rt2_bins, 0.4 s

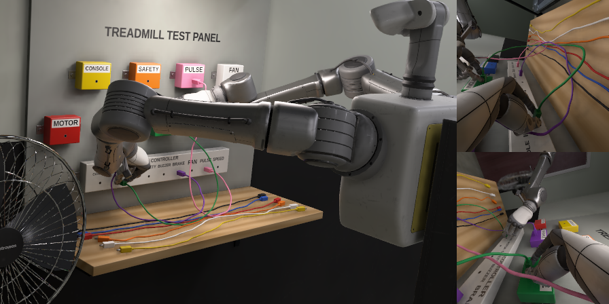R 812 20 244, 68 22 -70, -12 97 20, 0, tips 17 41 134, 18 63 135, 7 48 67, -11 46 60. L 800 190 106, 69 0 -72, 0 100 0, 2, tips 16 -37 135, 18 -60 135, 7 -49 67, -11 -46 60. Base. Camera -646 1217 588, 70 -69 -21, -68 -72 10

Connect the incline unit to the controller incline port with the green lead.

0 128 128 128 128 128 128 255 128 128 128 128 128 128 128 128 128 128 128 128 136 128 127 128 128 128 254 127 129 129 128 128 128 128 128 128 128 128 128 128 128 128
